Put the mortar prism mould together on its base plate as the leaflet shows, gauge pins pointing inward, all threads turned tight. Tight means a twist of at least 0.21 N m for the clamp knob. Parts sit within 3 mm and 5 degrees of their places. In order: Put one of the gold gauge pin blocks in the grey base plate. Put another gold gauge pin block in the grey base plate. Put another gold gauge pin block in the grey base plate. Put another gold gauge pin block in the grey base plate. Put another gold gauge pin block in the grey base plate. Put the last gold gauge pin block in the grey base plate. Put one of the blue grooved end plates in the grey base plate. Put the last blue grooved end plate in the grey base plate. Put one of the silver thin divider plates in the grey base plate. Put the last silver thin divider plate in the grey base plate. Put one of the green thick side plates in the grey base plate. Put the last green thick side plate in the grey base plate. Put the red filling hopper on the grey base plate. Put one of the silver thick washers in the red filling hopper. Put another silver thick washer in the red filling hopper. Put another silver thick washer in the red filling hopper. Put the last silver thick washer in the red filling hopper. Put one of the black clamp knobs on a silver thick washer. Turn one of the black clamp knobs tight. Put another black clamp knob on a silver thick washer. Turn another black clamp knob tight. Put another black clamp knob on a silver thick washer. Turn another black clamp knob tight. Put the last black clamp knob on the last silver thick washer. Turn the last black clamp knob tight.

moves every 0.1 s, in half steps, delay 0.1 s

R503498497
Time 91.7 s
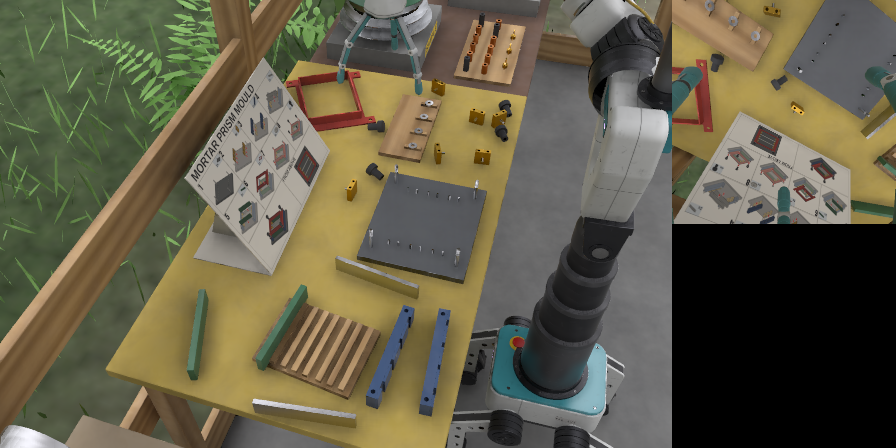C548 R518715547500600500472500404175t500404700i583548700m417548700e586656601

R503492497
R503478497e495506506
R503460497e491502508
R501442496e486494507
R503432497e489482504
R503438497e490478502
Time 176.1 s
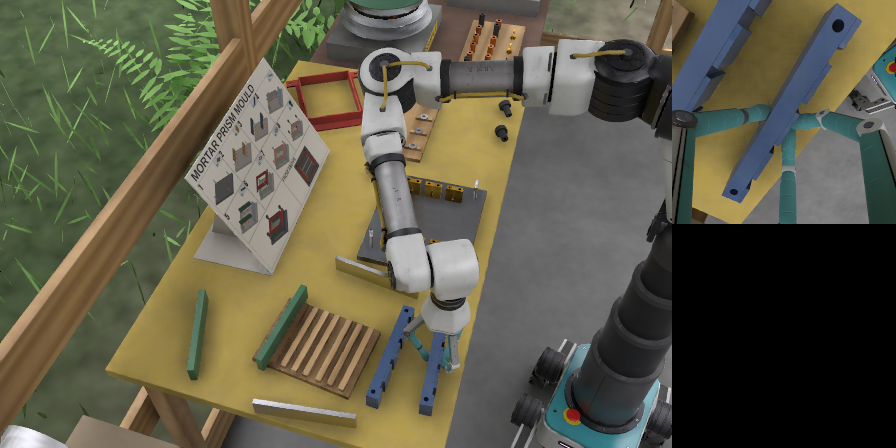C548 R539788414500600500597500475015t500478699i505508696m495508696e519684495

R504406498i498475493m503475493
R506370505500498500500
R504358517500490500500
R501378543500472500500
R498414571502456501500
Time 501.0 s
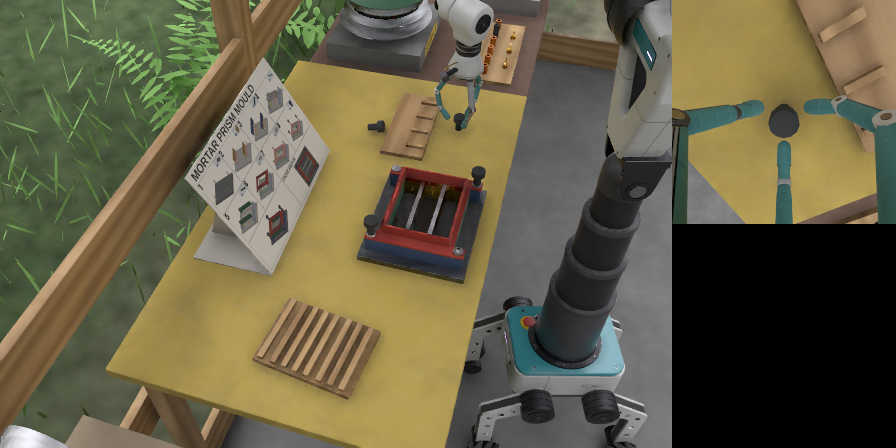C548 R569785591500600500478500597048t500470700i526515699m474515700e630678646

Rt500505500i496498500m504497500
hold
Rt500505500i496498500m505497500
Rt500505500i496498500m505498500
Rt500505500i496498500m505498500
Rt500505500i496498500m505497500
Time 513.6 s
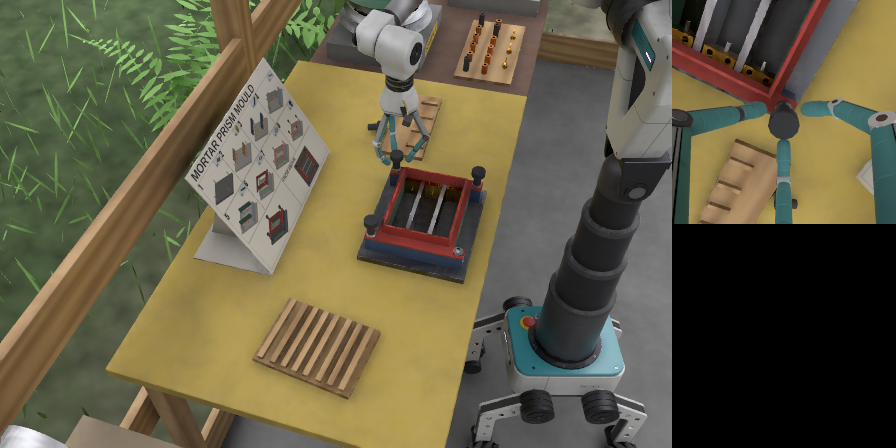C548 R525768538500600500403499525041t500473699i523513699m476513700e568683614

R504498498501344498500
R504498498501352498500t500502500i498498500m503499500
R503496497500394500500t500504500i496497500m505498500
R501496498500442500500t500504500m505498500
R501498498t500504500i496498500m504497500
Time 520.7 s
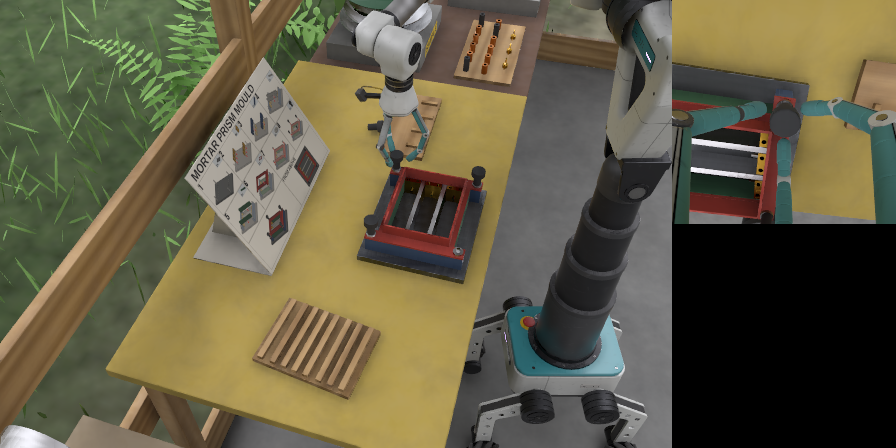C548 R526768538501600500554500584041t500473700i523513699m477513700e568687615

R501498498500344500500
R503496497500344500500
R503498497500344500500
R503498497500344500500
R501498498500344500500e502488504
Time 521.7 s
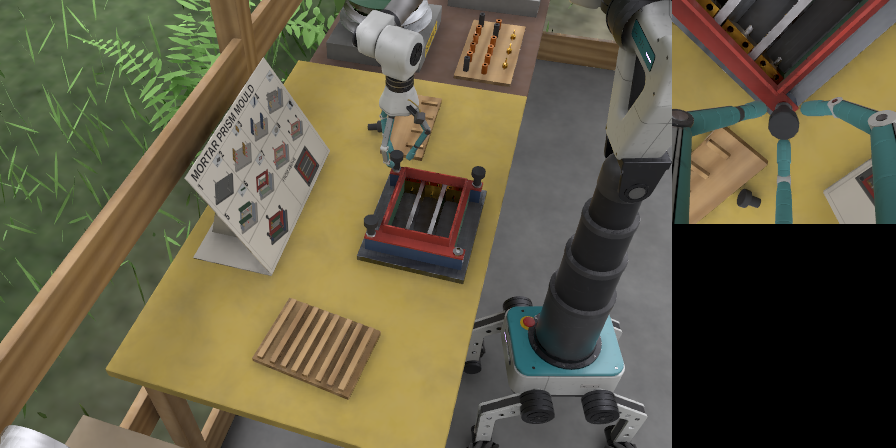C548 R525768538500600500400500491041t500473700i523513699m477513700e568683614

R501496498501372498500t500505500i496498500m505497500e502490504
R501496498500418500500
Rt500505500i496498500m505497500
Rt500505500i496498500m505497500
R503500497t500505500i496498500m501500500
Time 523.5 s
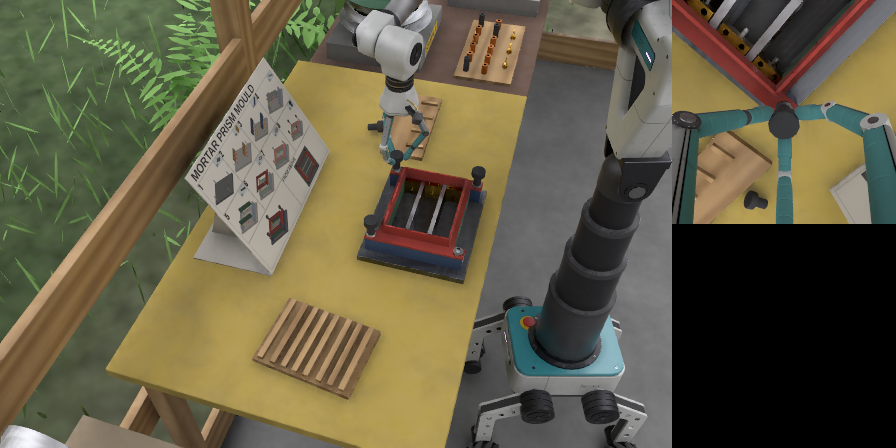C548 R525768538500600500402500520025t500482699i516510699m483511699e568682614

R503498497500656500500t500522492i473484488m529480487
R503498497500656500500t500525491i469482486m532478485
R503498497500656500500t500528489i466480483m535476482
R504498498500656500500t500529489i464479482m537475481e506508505
R504498498500656500500
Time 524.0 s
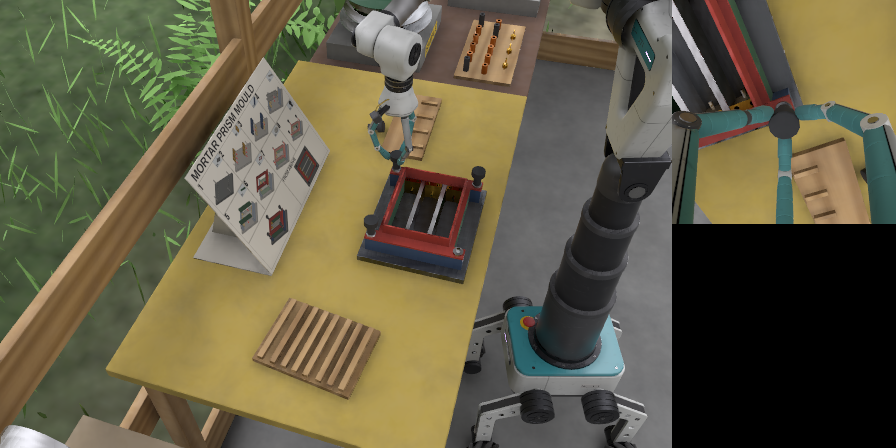C548 R525768538500600500474500597025t500482698i516510699m484511699e568685614

R504498498500656500500m536475481
R504498495500656500500
R504498495500658500500
R504498495502658501500e505508504
R504498495502656501500
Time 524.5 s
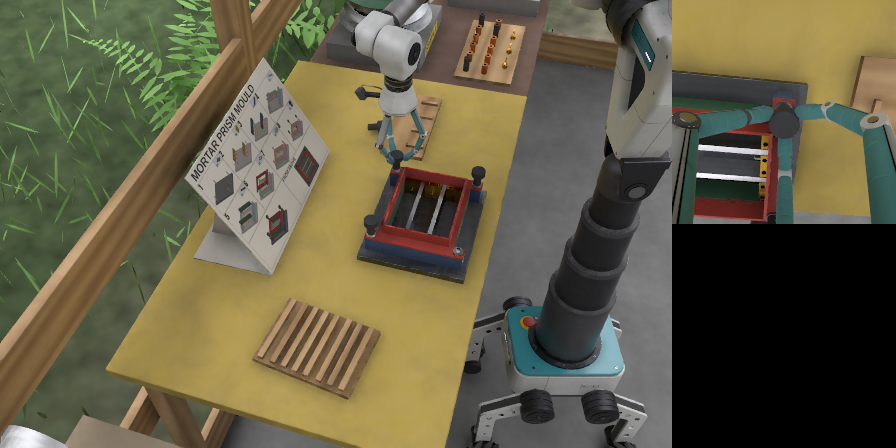C548 R525769538501600500576500565024t500482698i516509699m484510699e569687615

R504498495502656501500
R504498495499656502500
R504498495499656502500m535474481
R504498495499656502500e508508506
R504498495500656500500
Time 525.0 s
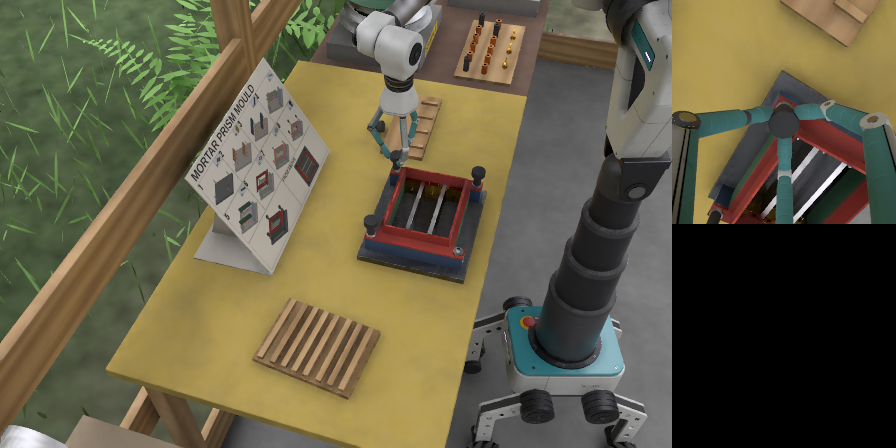C548 R525769538500600500592500460024t500481699i516509699m484510699e569689615

R501498496500656500500
R501498496500656500500
R503498497500656500500
R503498497500630500500
R503498497502582501500
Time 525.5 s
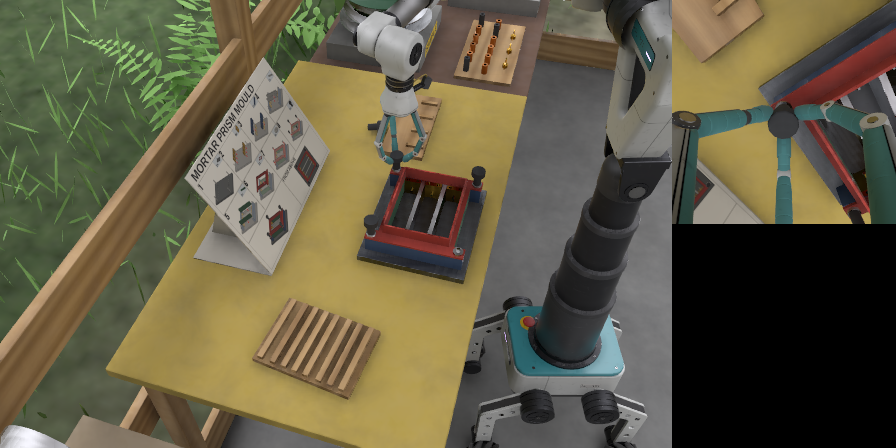C548 R525769538500600500505500400024t500481699i516509699m483509699e570692615

Rt500526491i468482485m532477484
Rt500521493i474486489m525480488
hold
hold
Rt500516495i481489492m519485492
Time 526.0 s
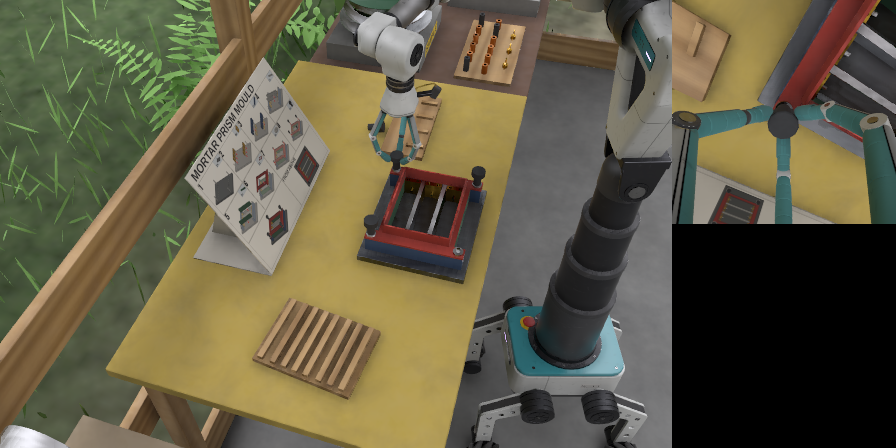C548 R525769538499600501469500405025t500481699i516509699m483509699e570693614

Rt500505499i493496498m507495498
Rt500499500i501500500m500501500
Rt500499500i501501500m499501500
Rt500499500i502501500m499501500
Rt500498500i502501500m499501500
Rt500495500i505503500m495502500
Rt500495500m496502500
Rt500497500
hold
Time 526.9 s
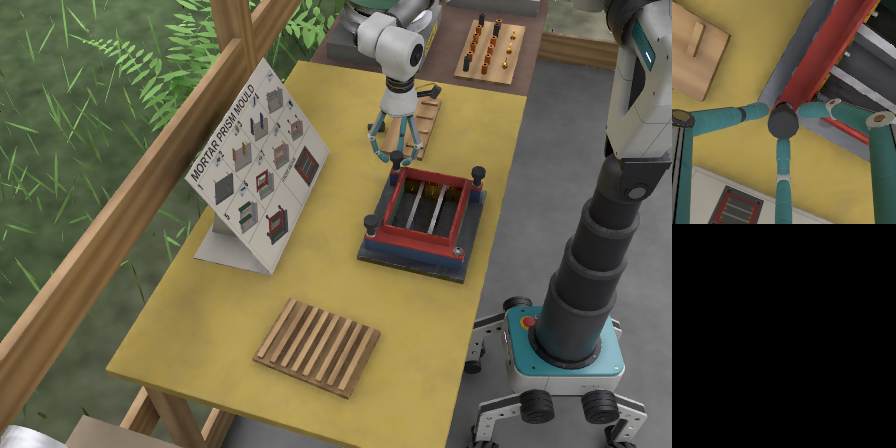C548 R525769538499600501470500405039t500474699i522513699m477512700e570693614

R503498497500492500500i501500500
R503498497500452500500
R503496497500404500500e502484507
R501496498500368500500
R501496498500352500500
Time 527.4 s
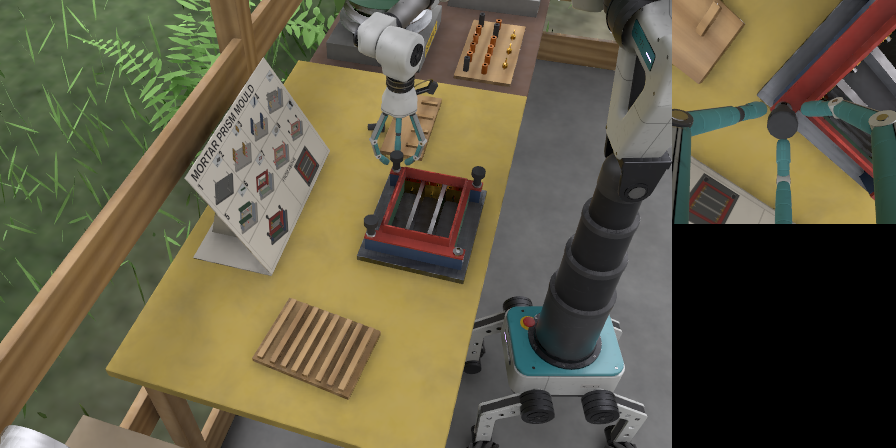C548 R526769538499600500501500400041t500473699i523513699m476513700e570692615

R501498498500346500500
R501498498500344500500
R501498498500344500500
R503498497500344500500e499486502
R503498497500344500500
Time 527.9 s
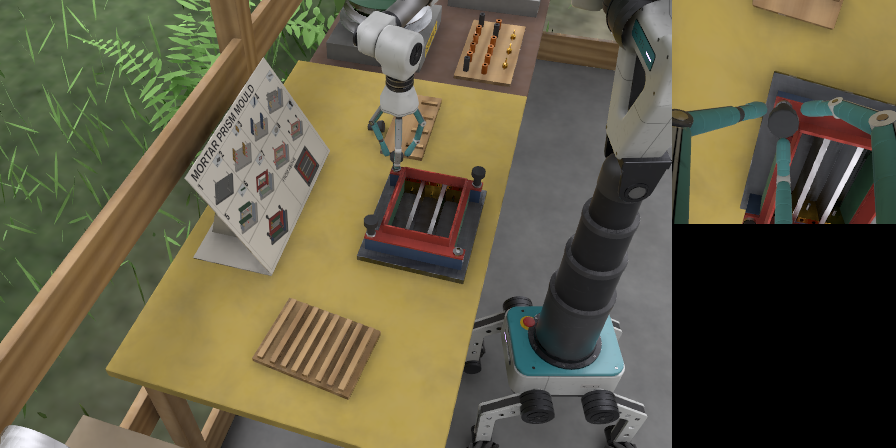C548 R525769538500600500590500456041t500473699i523513699m476513700e570690615

R501496498500344500500
R501498498500344500500
R501496498500344500500
R503498497500344500500e499486502
R503498497500344500500
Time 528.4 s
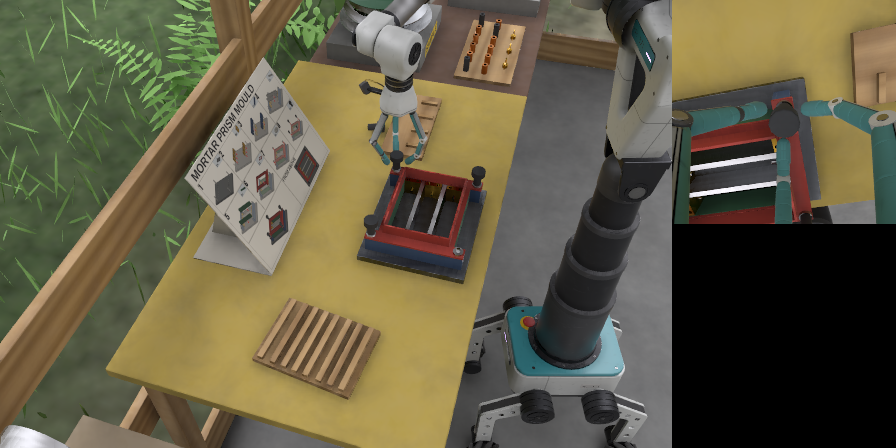C548 R525769538500600500579500561041t500473699i523513699m476513700e569687615

R503498497500344500500
R501498498500344500500
R501498498500344500500
R501498498500344500500
R503498497500344500500e500486503
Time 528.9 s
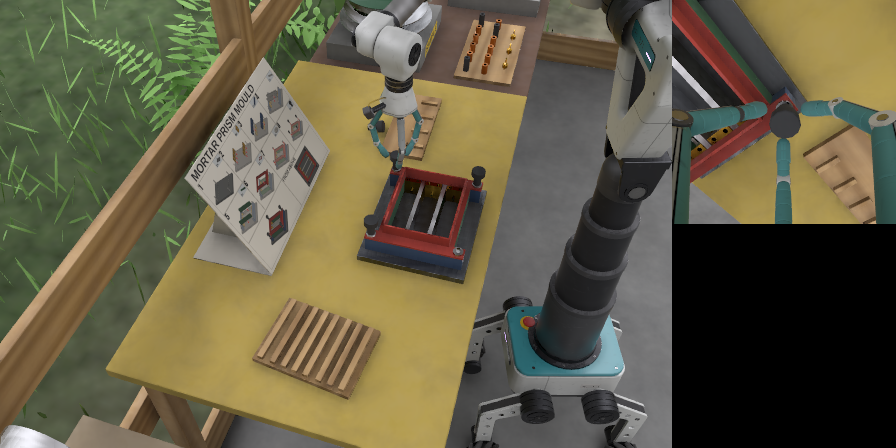C548 R525769538501600500480500598041t500473699i523513699m476513700e568685614

R503498497500344500500
R503498497500346500500
R503496497500346500500
R503498497500344500500
R501498498500344500500
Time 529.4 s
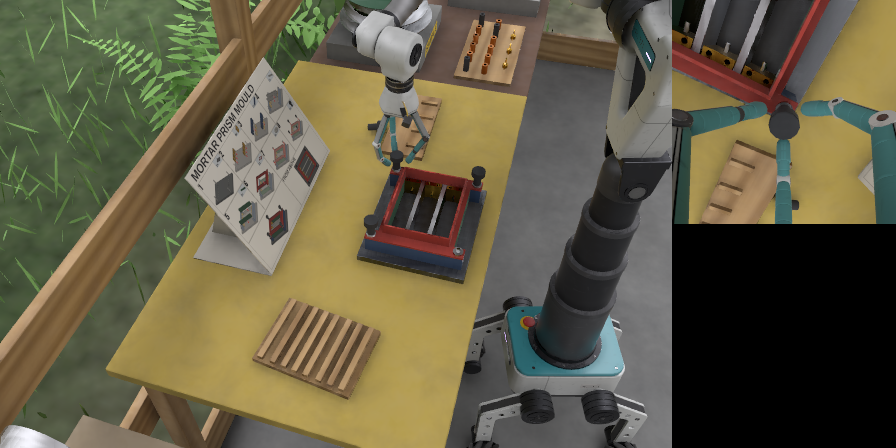C548 R525769538500600501403500525041t500473699i523513699m476513700e568683614

R501498498500344500500
R501498498500352500500t500502500i498499500m504499499e503490505
R503496497500394500500t500504500i496498500m505498499
R503496497500442500500t500504500m505498500
Rt500504500i496498500m504498500
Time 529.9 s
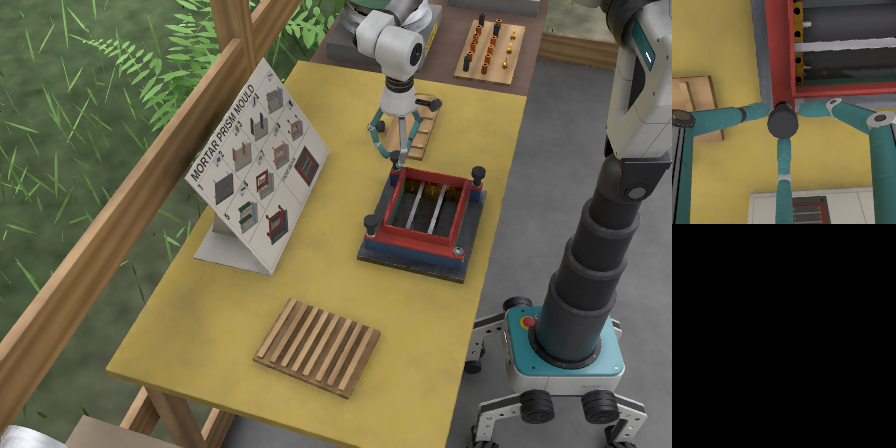C548 R525769538500600500425500434034t500476699i521512699m480512699e568681615

Rt500504500i496498500m504498500
Rt500504500m499500500
Rt500499500i496498500
Rt500505499i495497499m507496498
Rt500516495i482489493m521488493
Rt500523492i475485489m528484489
R501498498502508501500i475485489
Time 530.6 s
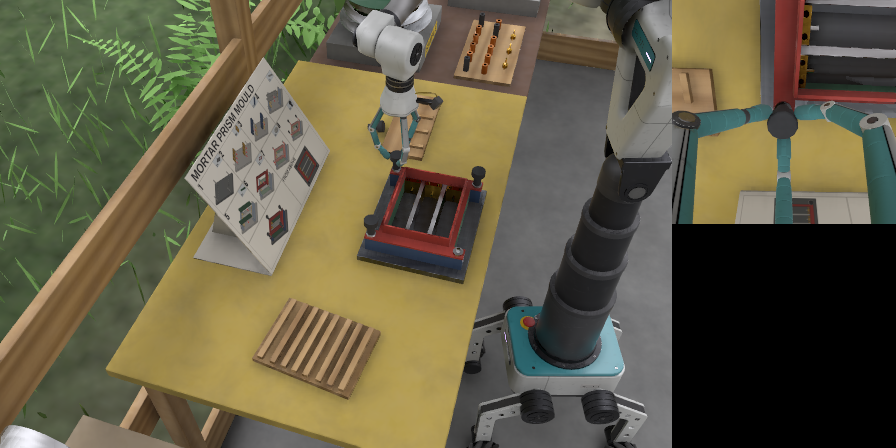C548 R525769538500600500428500430026t500480699i516509699m482510699e568681615

R501498498502548501500
R501498498500596500500t500520493m526484489
R501498498500632500500i474486489m525483489
R501498498500648500500
R503498497500654500500e503506503
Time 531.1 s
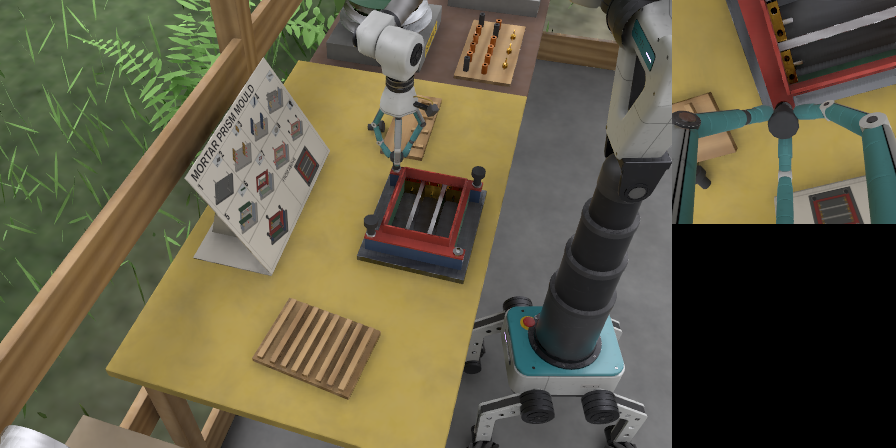C548 R525769538500600500406500466025t500481699i516508699m484511699e568682614

R503498497500656500500
R503498497500656500500i474487489m524482489
R504498498500656500500
R504498498500656500500
R504498498500656500500t500522492i470484486m528479486e506508505
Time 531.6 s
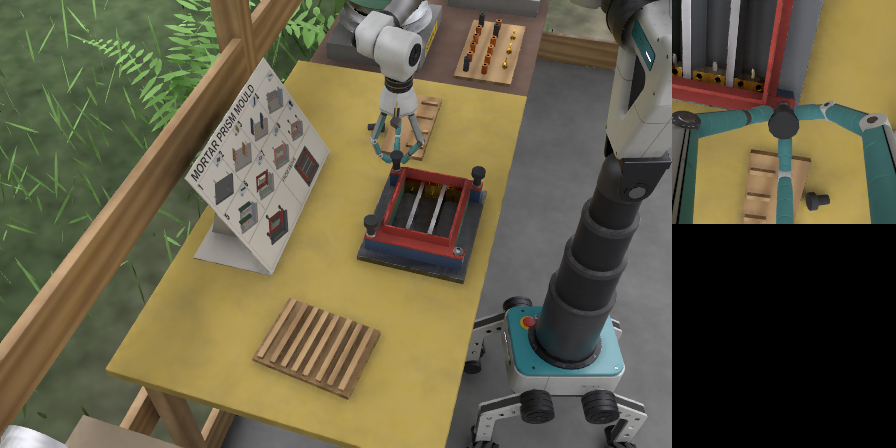C548 R525769538500600501427500569025t500482698i516509699m483511699e568684614

R504498498500656500500t500525491i466482484m531477484
R505498497500656500500t500528489i463480481m534475482
R505498497500656500500
R505498497500656500500
R505498497500656500500e506508505
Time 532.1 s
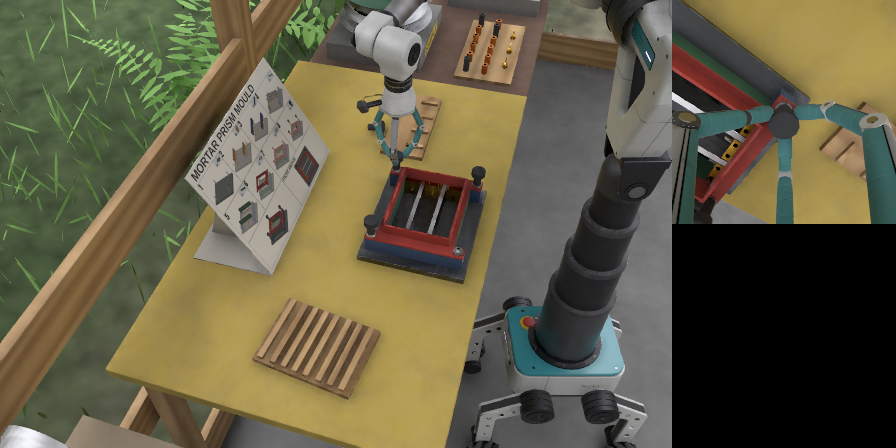C548 R525769538500600500530500595024t500482698i516509699m484511699e568686615

R504498495500656500500
R504498495500656500500
R504498495500656500500
R504498495502656501500
R504498495502656501500
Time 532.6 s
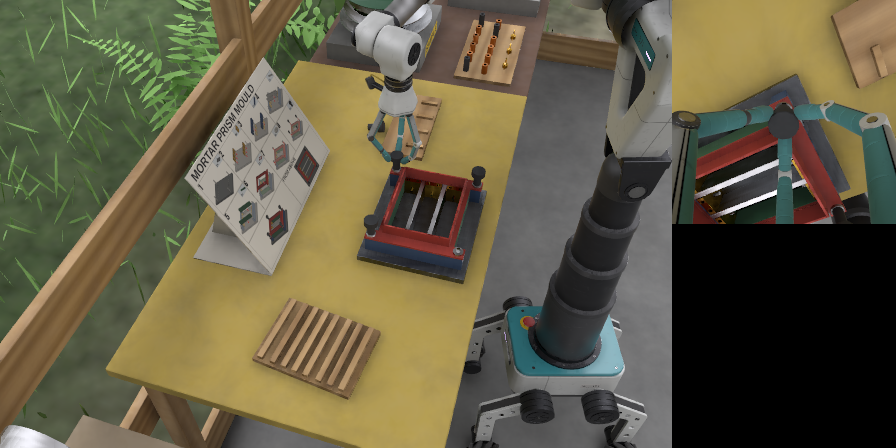C548 R525769538501600500599500515024t500481698i516508699m484511699e569688615

R502498494502656501500i463482481m534475482e505508504
R502498494499656502500
R502498494499656502500
R502498494499656502500
R501498496500656500500
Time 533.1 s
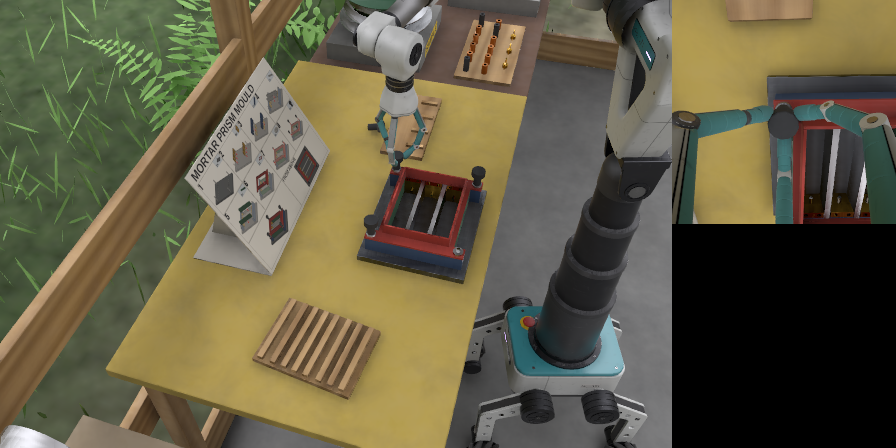C548 R525769538500600500557500418024t500481698i515509699m483510699e570690615

R501498496500648500500e503510500
R501498496502606501500
R501498496502558501500t500525491i468484485m531477485
Rt500522493i471486487m527479487
R500498497t500519494i475487489m524481489
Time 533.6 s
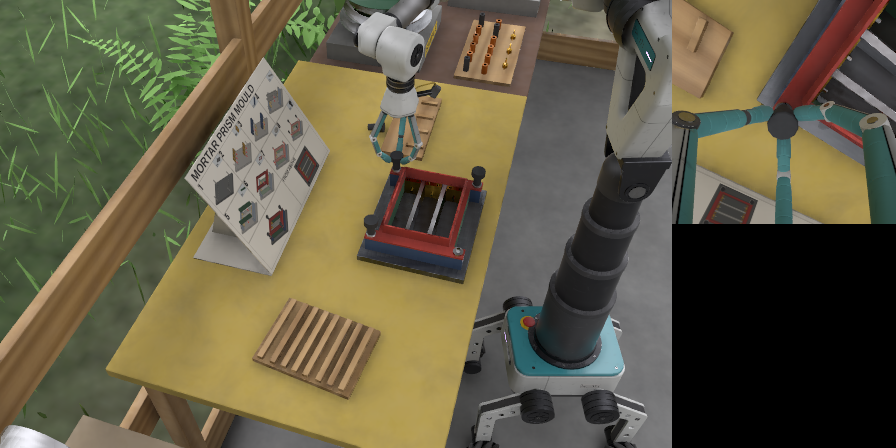C548 R526769538499600500472500404024t500481698i515509698m483510699e570692614

R500498497500502500500t500521493i473486488m526481488
Rt500524491i469484486m530479485
Rt500527490i466482483m533477483
Rt500514496i482491493m517488493
Rt500500501i500500501m500500501
Rt500499500i501501500m499500500
Rt500499500i501501500m499501500
Rt500499499i501501499m498501499
Rt500498500i501501500m498501500
Rt500495500i505503500m496502500
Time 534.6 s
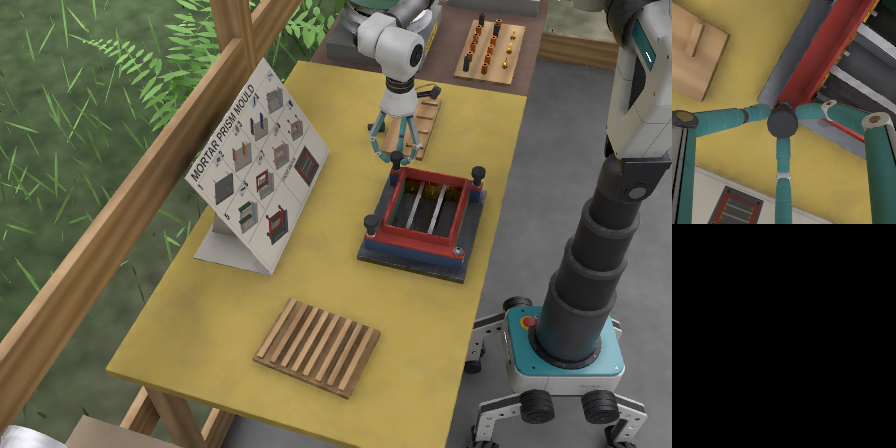C548 R525769538499600500469500405030t500478699i518510699m481510699e570692614

Ri505503500m497502500
Rt500498500m498502500
Ri502501500
R504498498500474500500
R503498500500426500500
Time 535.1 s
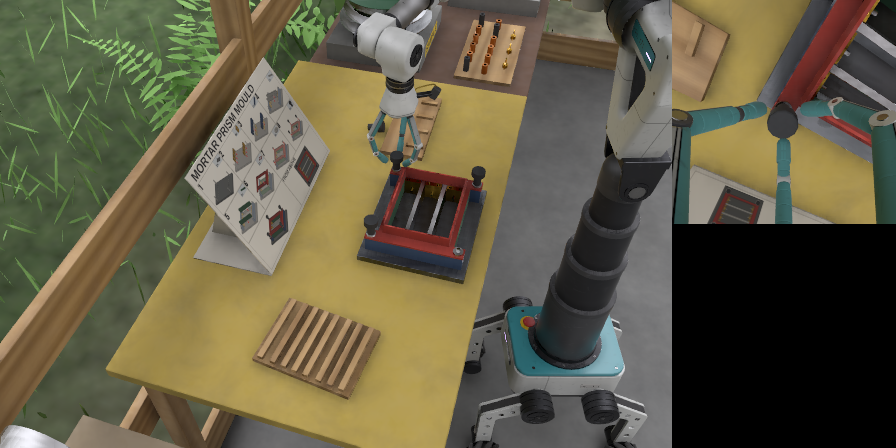C548 R525769538499600500469500405040t500473699i523513699m477513699e570692614

R501498498500382500500
R501496498500358500500
R501496498500348500500
R501498498500346500500e499484502
R503498497500344500500
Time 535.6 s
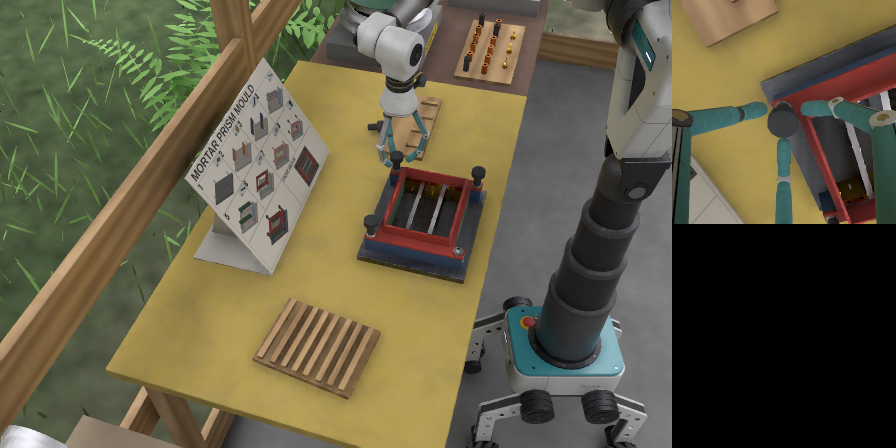C548 R525769538499600500543500410040t500473699i523513699m477513699e570691615

R503498497500344500500
R503498497500344500500
R501498498502344501500
R501498498502344501500
R501498498500344500500e499486502
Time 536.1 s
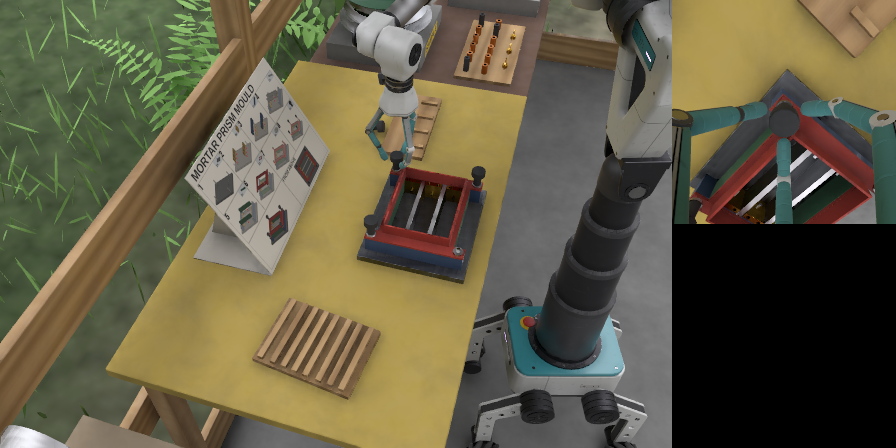C548 R525769538500600499600500499040t500473699i523513699m477513699e569689615

R503496497500344500500
R503496497500344500500
R503498497500344500500
R501498498500344500500
R501498498500344500500
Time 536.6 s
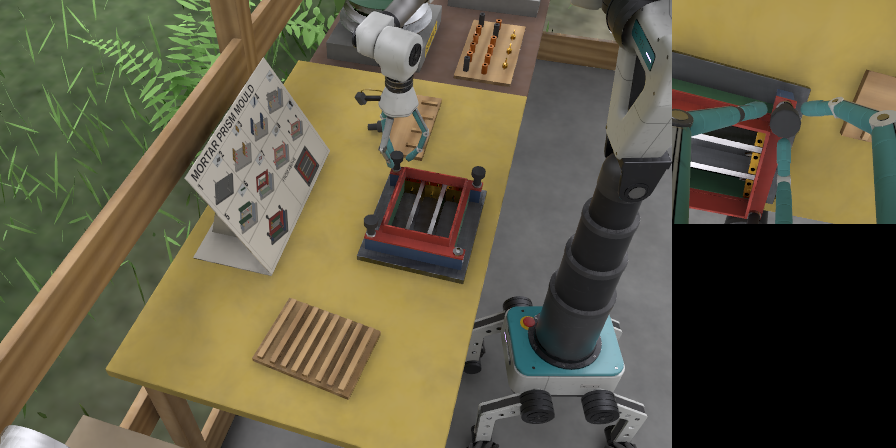C548 R525769538500600500545500589040t500473699i523513699m477513699e568686615

R501498498500344500500e500486503
R503498497500344500500
R503498497500344500500
R503498497500344500500
R501496498500344500500
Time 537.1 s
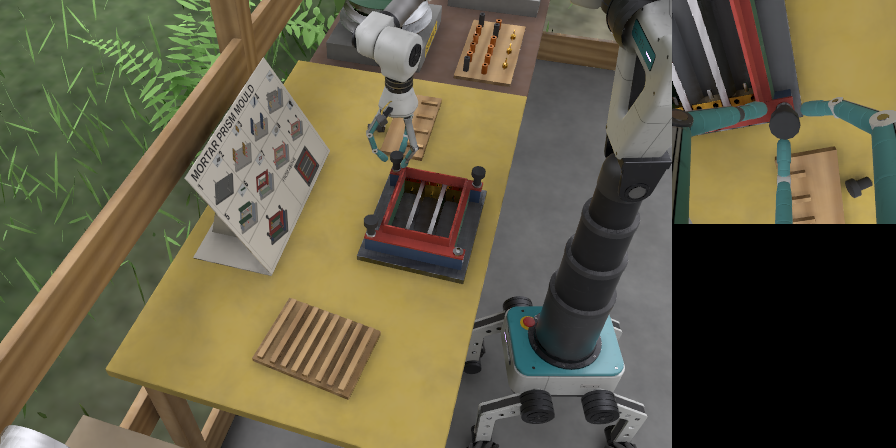C548 R525769538500600500439500580040t500473699i523513699m477513699e568684614

R501496498500344500500
R504498498500346500500e502486504
R504498498500346500500
R504498498500344500500
R501498498502370501500t500504500i497498500m504498500
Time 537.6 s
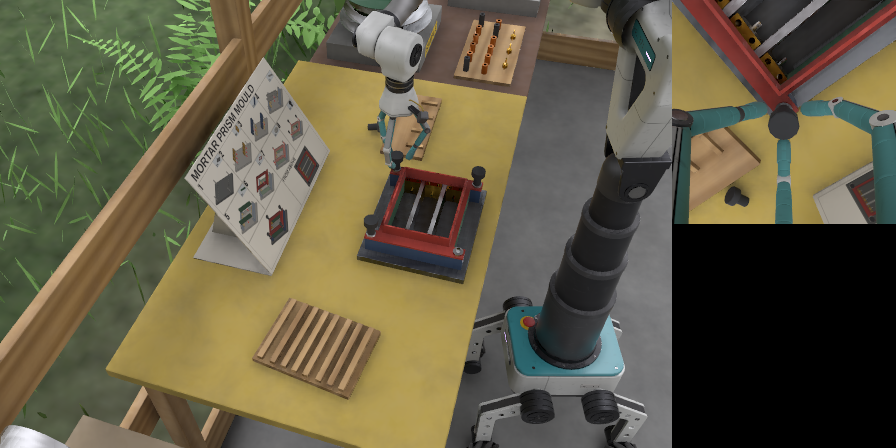C548 R525769538500600500402500481040t500473699i523513699m477513699e568682614

R501498498502418501500
Rt500504500i497498500m504498500
Rt500504500i497499500m504498500
Rt500504500i497499500m504498500
Rt500499500i497499500m499500500
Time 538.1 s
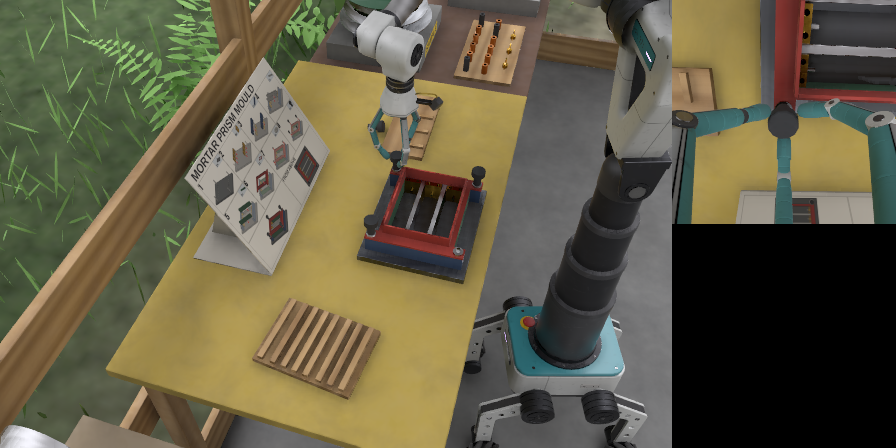C548 R525769538499600500428500430031t500478699i520511699m481511699e568681614

Ri497498501m499500500
hold
Rt500505499i495497498m506496498
Rt500514496i484491494m518490494
Rt500514496i484491494m518490494
Rt500516495i480489492m521488492
R503498497500524500500t500518494i477486490m524486490
R503498497500570500500t500519493i475485489m525485489
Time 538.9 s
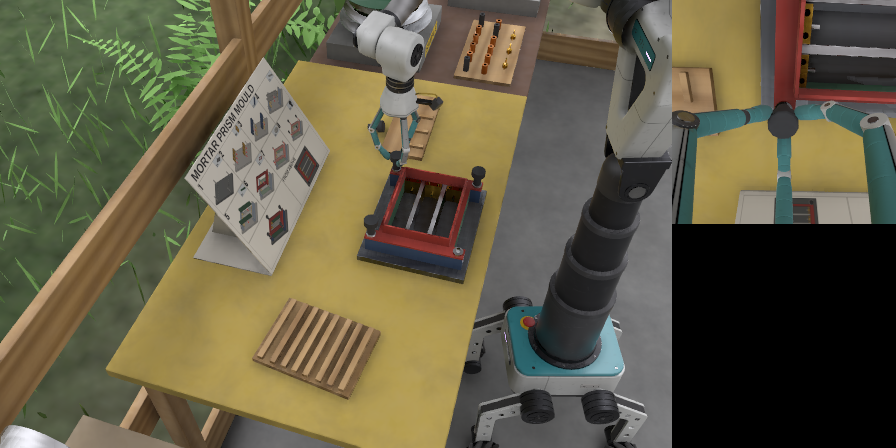C548 R525769538499600500428500430026t500480699i516509699m483510699e568681614

R503498497500614500500i475486489
R503498497500640500500
R503498497500648500500m525484489e503506503
R503498497500650500500
R503498497500652500500
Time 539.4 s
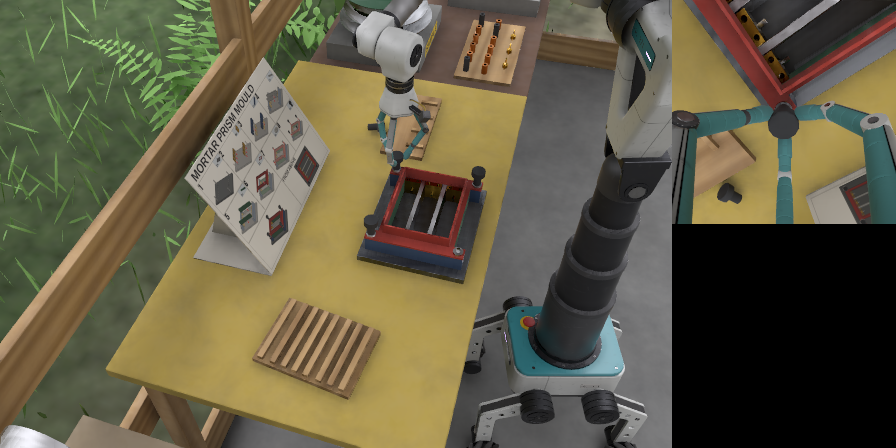C548 R525769538500600501400500496025t500481698i516509699m484511699e568683614

R503498497500652500500
R503498497500652500500t500520494i473484488m527482488
R503498497500652500500t500522493i469482486m530480486e505510504
R503498497500652500500t500525491i466480483m533478483
R503498497500652500500t500527490i464479482m535477482
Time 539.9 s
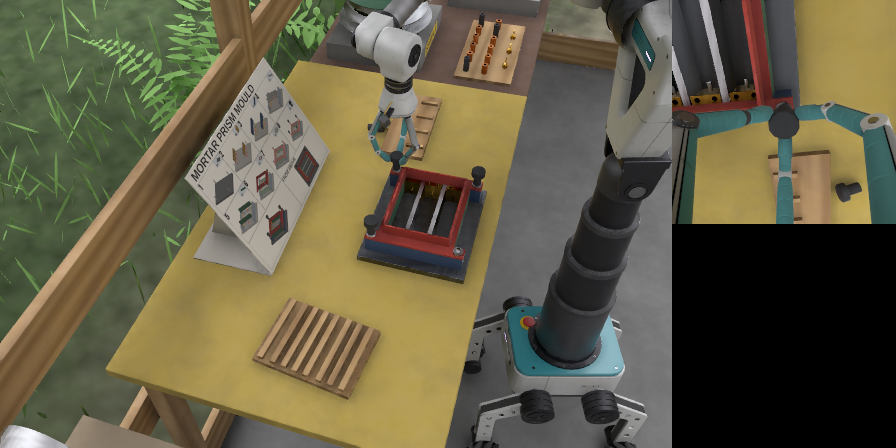C548 R525769538500600501450500586025t500481698i516510699m484511699e568685614

R503498497499650502500
R503498497500650503500t500526490e506506505
R503498497502638501500
R503498497500618500500
R503498497500598500500
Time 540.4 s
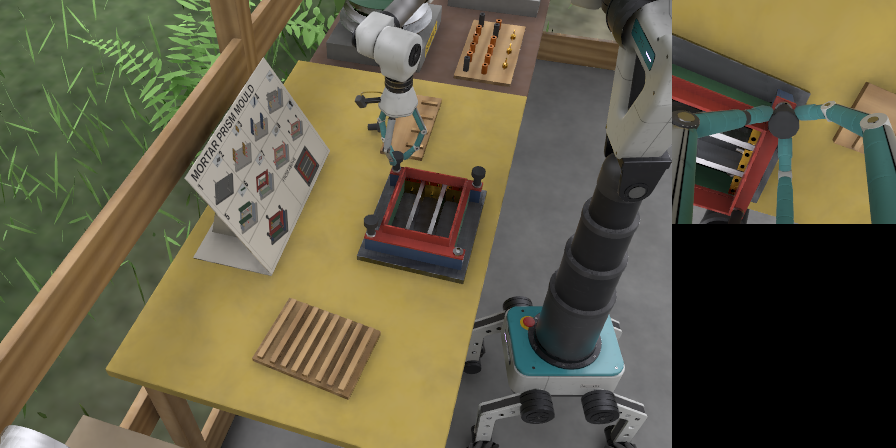C548 R525769538500600500551500586025t500481698i516509699m484511699e568686615

R503498497499586502500
R504498495500580500500
R503498497500578500500
R503498497500578500500i463481482m533476483
R503496497502578501500i463483483
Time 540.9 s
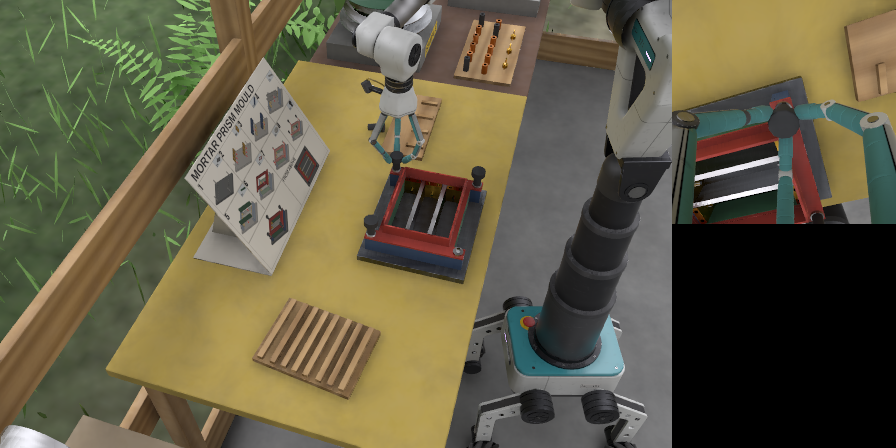C548 R525769538500600500593500538024t500481698i517508699m485511698e569688615

R503496497502566501500
Ri462483482m532475483
R503498497500520500500
hold
hold
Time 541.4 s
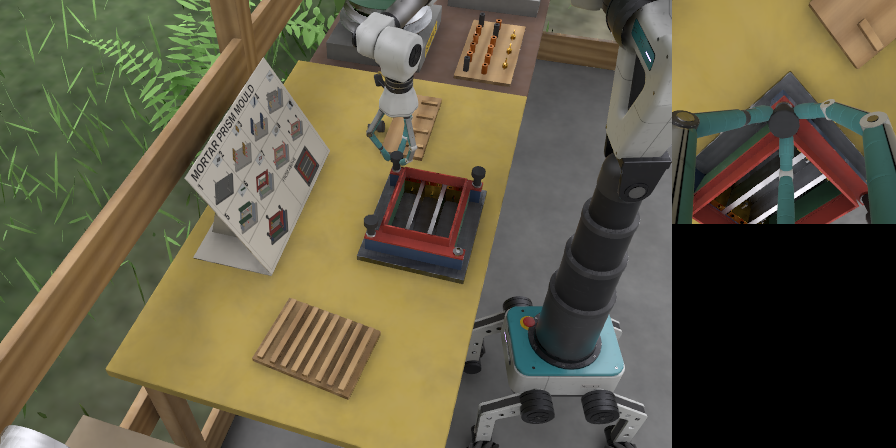C548 R525769538500600500600500499025t500481698i517508699m486511698e569689615

Ri461485482m531473483
R503498497500502500500
R503498497499516502500e505494507
R503498497499534502500t501527490i461486482m530472483
R503496497500546500500
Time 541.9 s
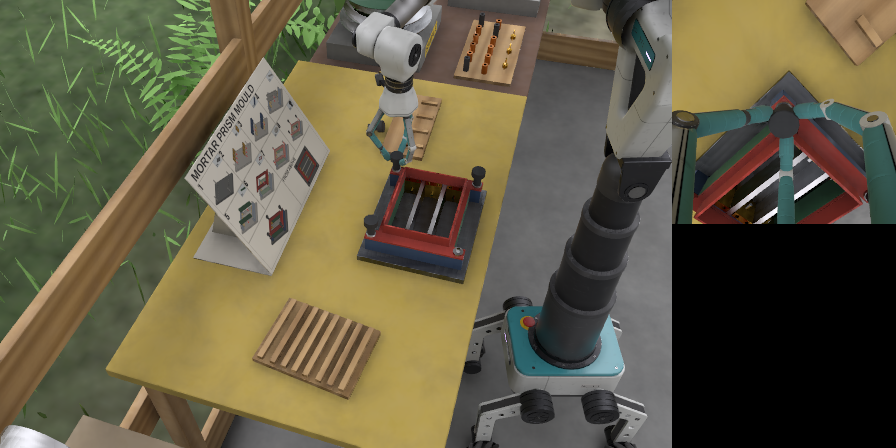C548 R525769538500600500600500494025t500481698i517507699m486511698e569689615

R503496497500548500500
R503498497500536500500t501527490i460487482m530472482
Rt501527490i460489482m529471482
hold
hold
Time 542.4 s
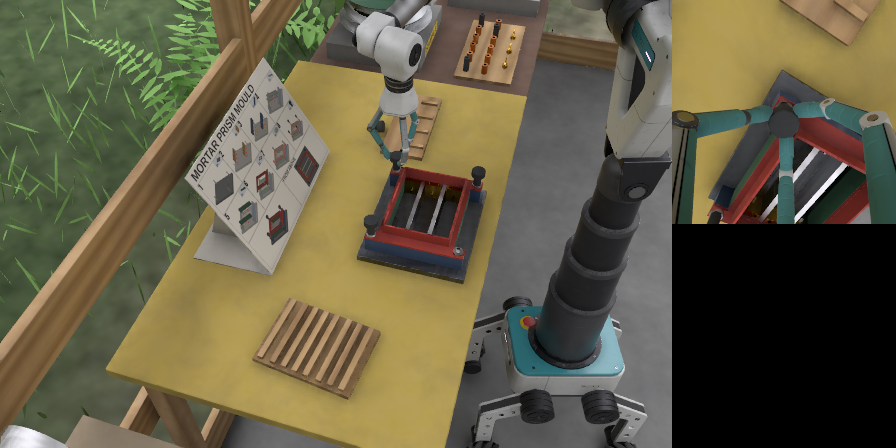C548 R525769538500600499595500470024t500481698i518507699m486511698e569689615

Rt501527490i459490482m528470483
hold
R503496497502512501500
R503496497502528501500t501527490i458491482
R503498497500542500500
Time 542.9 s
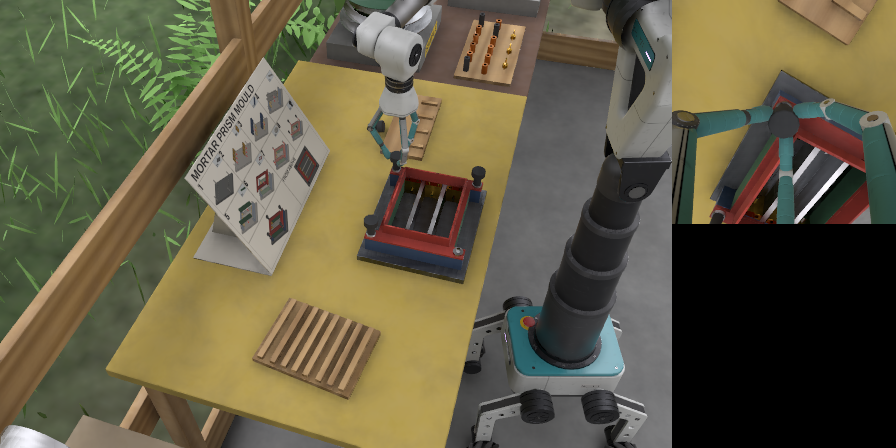C548 R525769538500600500594500467024t500481698i517507699m486511698e569689615

R503498497500550500500t501527490i458492482m528469482
R503498497500544500500t501527490
Rt501527490i457493482m527468482
Rt501527490m527467482
Rt501527490i457494482
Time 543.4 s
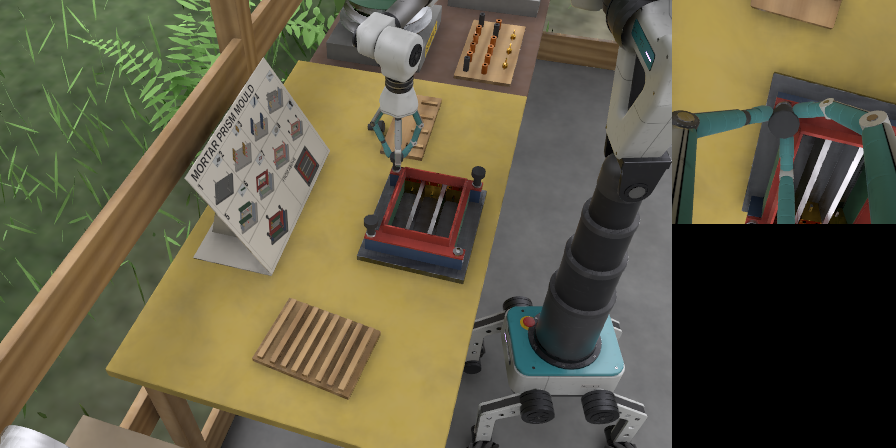C548 R525769538500600500583500444024t500481698i517507699m486512698e569690615

Rt501527490m527466482
Rt502527490i456495481m526466482
R503496497500506500500t502527490m526465482
R503496497500520500500t502527490i456496481
R503496497500536500500t502527490i455496481
R503498497500548500500t502527490
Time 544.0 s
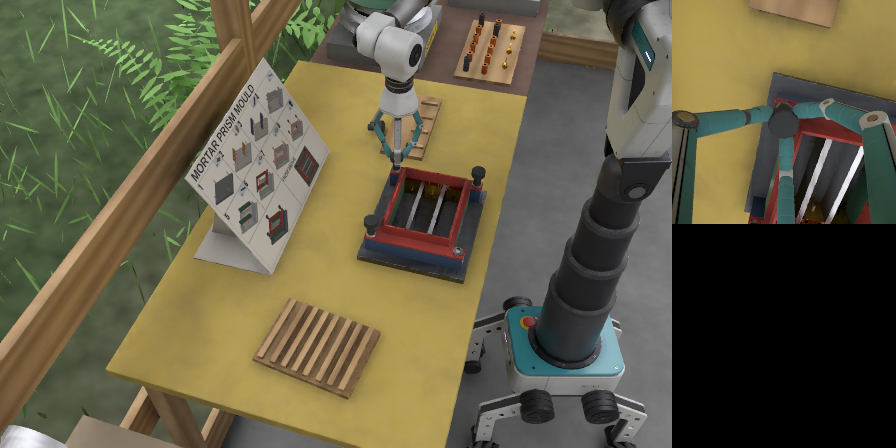C548 R525769538500600500581500441024t500481698i517507699m486511698e569690615

R503498497499550502500t502527490m526464481
R503498497500538500500t502527490i455498481
R503496497500524500500t502527490m525463481
Rt502527490i454499481m525462481
Rt502527490i454500481m524461481
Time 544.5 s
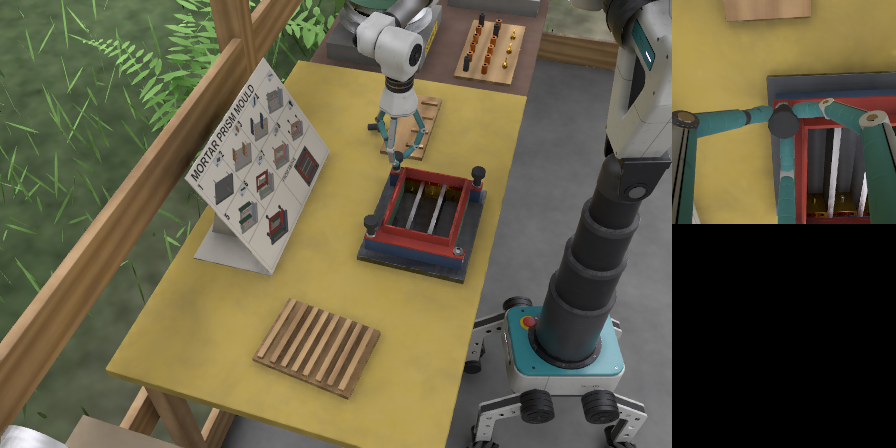C548 R525769538500600500563500423024t500481698i517506699m486512698e569691615

Rt502527490
Rt502527490i454500481m524460481
Rt501514495i501495500m514486493
Rt500496501i537507517m493525508
Rt500495501i537507516m491525508
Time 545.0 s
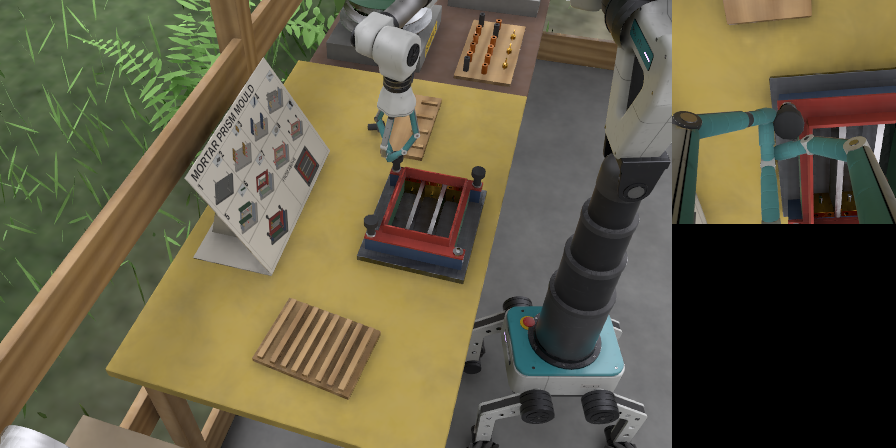C548 R524769539500600500561500421025t500485697i476508683m492485691e570691615

Rt500494501i533506513m491522507
Rt500496500i528507510m497513502
Rt500497500i527509510m499506500
R507510504t500494501i536514511m495505500
Rt500493501i540514511m494503500
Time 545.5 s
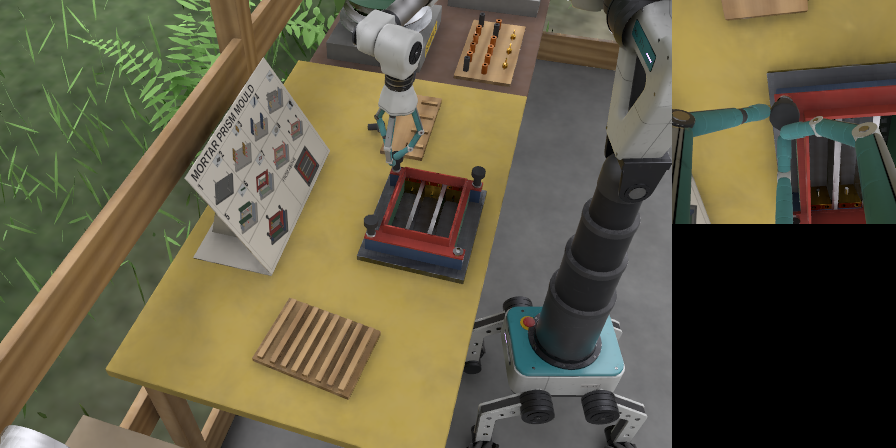C548 R525767537499600499561500420022t500477698i495506690m482511699e569690615

Rt500496501i544515511
Ri545514510
Ri545514510
Ri544515509
Ri541515508
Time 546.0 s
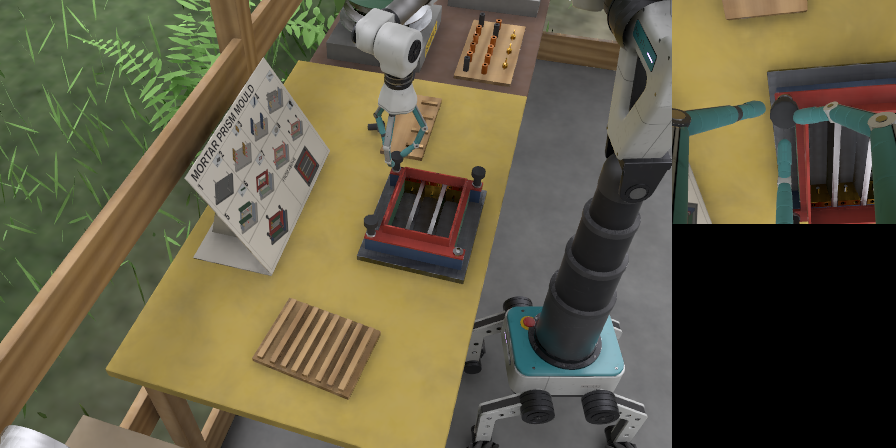C548 R524766537500600499561499420037t500471699i516510694m476514699e569690615

Ri487497499m499500500
Ri473491498
Ri474491498m499500501
hold
hold
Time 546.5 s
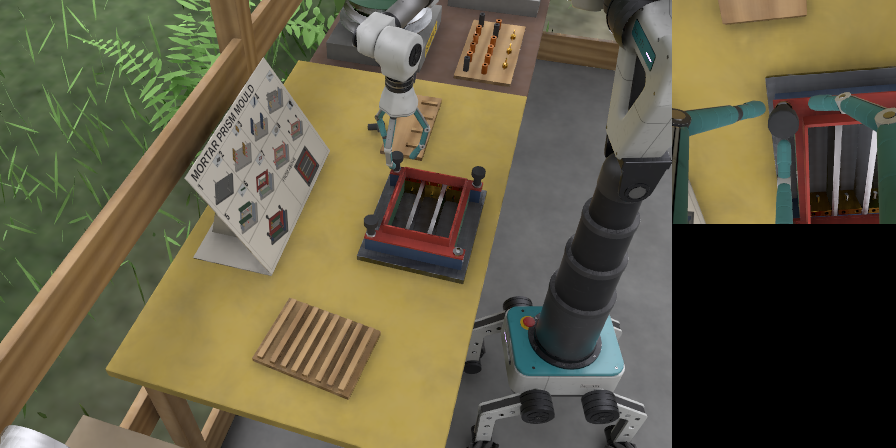C548 R525769538500600500561500421047t500471699i529516700m475514699e570691615

R503478500502496501500
R503460505500488503500t500498501i501501500m499501500
R502450523502464507500t500498500
R502454538505438509500
R501470552508416512500e538468542
